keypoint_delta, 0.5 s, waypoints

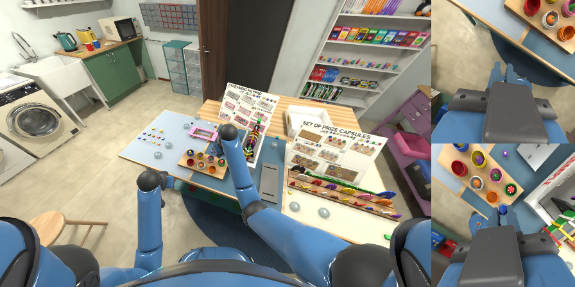R 27 617 465, -10 96 26, 86 -4 51, 19. L -228 664 324, 1 91 41, 100 -1 0, 14. Base. Head 0 49. Camera 1630, 0 75 66, 100 0 0

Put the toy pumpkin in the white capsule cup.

R441573532530509442517512445 L500500501500500500500500500 B500500500 E499500
